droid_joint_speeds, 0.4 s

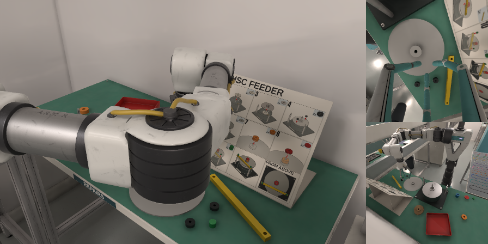R joints 96 74 -98 103 -89 87 -96, 464 -367 88, 0 1 -100, 56 -83 -1, 36, tips 0 -25 200, 21 12 200, -21 12 200. Torso joints 366. Base. Camera -64 -774 627, 67 54 -51, 62 -78 0

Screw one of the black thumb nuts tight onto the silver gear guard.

[-0.15, 0.19, 0.00, -0.25, -0.02, -0.13, -1.17, 0.79, 0.000, 0.000, 0.000, 0.000, 0.000, 0.000, 0.000, 0.000, 0.000, 0.000, 0.000, 0.000, 0.000]
